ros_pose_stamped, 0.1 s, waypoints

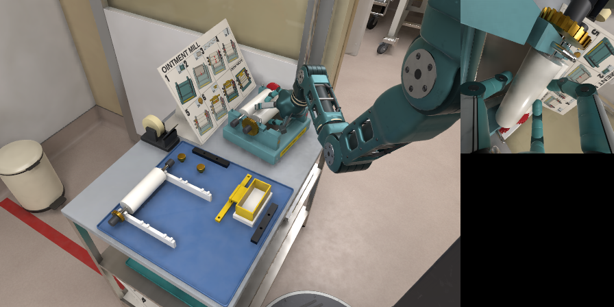R 627 -43 130, 76 34 -56, 49 28 83, 55, tips 0 -55 153, 23 13 148, -22 13 148. Base. Camera -151 412 825, 64 -27 -72, -39 -92 0
pose: {position: {x: 0.6274, y: -0.0434, z: 0.1303}, orientation: {x: 0.458, y: 0.755, z: 0.385, w: 0.268}}
gripper: {position: 0.0549}
thumb: {thumb_x: 0.0000, thumb_y: -0.0550, thumb_z: 0.1528}
index: {index_x: 0.0230, index_y: 0.0133, index_z: 0.1484}
middle: {middle_x: -0.0222, middle_y: 0.0128, middle_z: 0.1482}
base: {forward: 0.0000, left: 0.0000, turn_left: 0.000}

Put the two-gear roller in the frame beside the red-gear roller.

pose: {position: {x: 0.6264, y: -0.0438, z: 0.1300}, orientation: {x: 0.458, y: 0.757, z: 0.382, w: 0.268}}
gripper: {position: 0.0935}
thumb: {thumb_x: 0.0000, thumb_y: -0.0580, thumb_z: 0.1528}
index: {index_x: 0.0450, index_y: 0.0265, index_z: 0.1526}
middle: {middle_x: -0.0444, middle_y: 0.0261, middle_z: 0.1525}
base: {forward: -0.0001, left: 0.0000, turn_left: -0.001}
